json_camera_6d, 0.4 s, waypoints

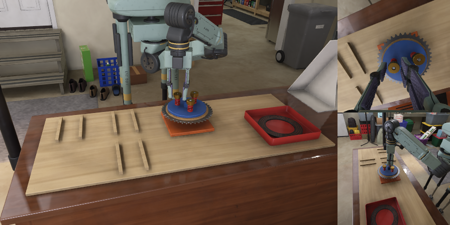R 30 -67 915, -1 87 49, 99 6 -8, 34. Base. Camera 520, 1 -87 -50
{"arm": {"position": [0.030, -0.067, 0.915], "rotation": [0.101, -0.491, 0.865, 0.995, 0.056, -0.085], "gripper": 0.034}, "base": [0.000, 0.000, 0.000]}

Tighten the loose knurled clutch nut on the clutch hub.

{"arm": {"position": [0.029, -0.066, 0.915], "rotation": [-0.314, -0.472, 0.824, 0.949, -0.151, 0.275], "gripper": 0.034}, "base": [0.000, 0.000, 0.000]}
